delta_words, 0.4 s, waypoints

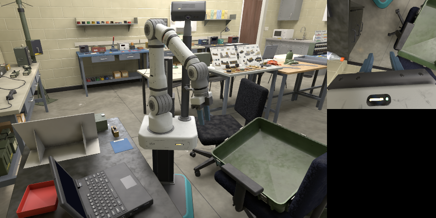R 184 416 846, 18 98 -10, 65 -4 76, 43. Base. Camera 1448, 0 39 92, 100 1 0

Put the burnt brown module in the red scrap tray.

R left 156 down 7 near 55 tipaway 2 cw 4 tipleft 2 close 9
